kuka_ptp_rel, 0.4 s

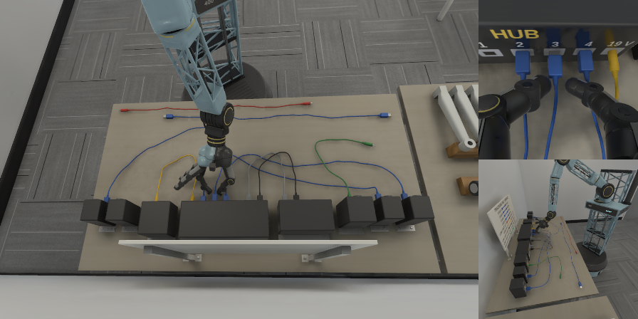R joints 36 56 11 116 25 -37 67, 682 -373 49, 49 -45 -75, -62 -78 7, 16, tips 0 -21 176, 30 124 157, 0 18 178, -30 124 158. Torso joints 569. Base. Camera 992 -383 976, -36 14 -92, 53 85 -7

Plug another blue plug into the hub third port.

PTP_REL {A1 0.00, A2 0.05, A3 0.01, A4 -0.02, A5 -0.02, A6 -0.03, A7 0.02}
GRIP(5.4)
SET_thumb({thumb_x 0.0, thumb_y 5.2, thumb_z 0.0})
SET_middle({middle_x 0.0, middle_y -4.7, middle_z 0.5})
